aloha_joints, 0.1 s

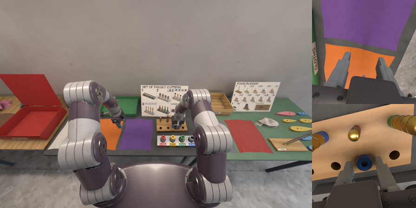R joints -3 42 30 85 0 23 4, 469 -169 62, 1 0 -100, 0 -100 0, 45. L joints 11 23 27 99 1 31 -102, 431 258 168, 0 -1 -100, -100 1 0, 52. Torso joints 783. Base. Head 0 48. Camera 22 0 838, 67 0 -74, 0 -100 0
[0.189, 0.404, 0.476, 1.722, 0.014, 0.540, -1.785, 0.55, -0.050, 0.732, 0.521, 1.488, -0.008, 0.393, 0.062, 0.48, 0.783, 0.000, 0.000, 0.000, -0.001, 0.837]

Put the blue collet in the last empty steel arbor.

[0.189, 0.404, 0.476, 1.722, 0.014, 0.540, -1.785, 0.55, -0.049, 0.746, 0.525, 1.479, -0.009, 0.382, 0.061, 0.48, 0.783, 0.000, 0.000, 0.000, -0.001, 0.837]
